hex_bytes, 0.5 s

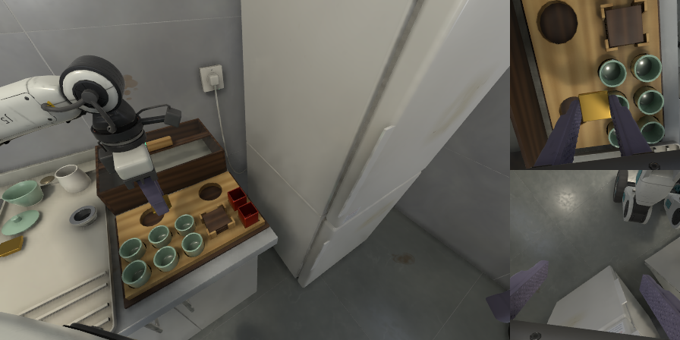R 358 273 37, 0 100 0, -97 0 24, 128. L -217 359 272, -1 100 0, 52 1 -85, 39. Base. Camera 1273, 0 69 72, 100 0 0

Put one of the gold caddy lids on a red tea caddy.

800800800800800800000D3BAC1743800800800FE9800800800
